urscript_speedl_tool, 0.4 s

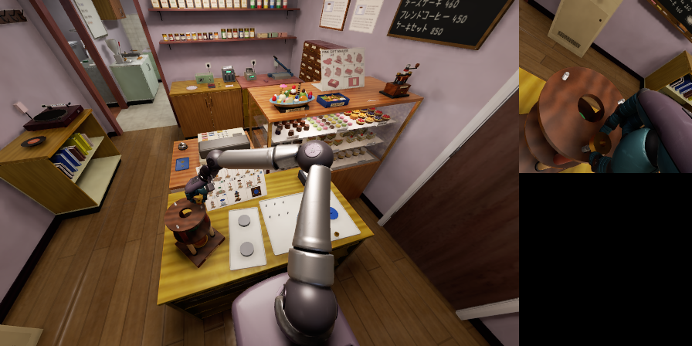R -267 622 463, 0 100 0, -99 0 -15, 12, tips 16 28 124, 16 65 125, 6 45 62, -10 43 56, -22 42 51. Base. Camera 979, 0 70 72, 100 0 0

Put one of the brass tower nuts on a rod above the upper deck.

speedl(in_tool([0.001, 0.000, 0.010, 0.00, 0.00, -0.02]), a=5)
rq_move(255)
set_thumb([0.000, 0.000, 0.000])
set_index([0.000, 0.000, 0.000])
set_middle([0.000, 0.000, 0.000])
set_ring([0.000, 0.000, 0.000])
set_little([0.000, 0.000, 0.000])
set_base([0.000, 0.000, 0.000])
